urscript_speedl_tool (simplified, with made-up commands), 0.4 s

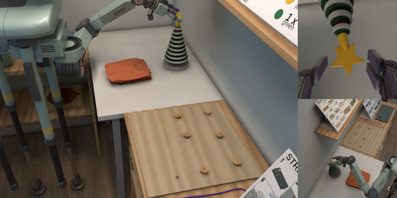R 147 633 1556, 80 53 29, -24 -17 96, 72. Base. Camera 1728, 0 60 80, 100 0 0

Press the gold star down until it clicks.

speedl(in_tool([0.013, 0.000, 0.007, -0.14, -0.51, 0.20]), a=5)
rq_move(102)
set_base([0.000, 0.000, 0.000])
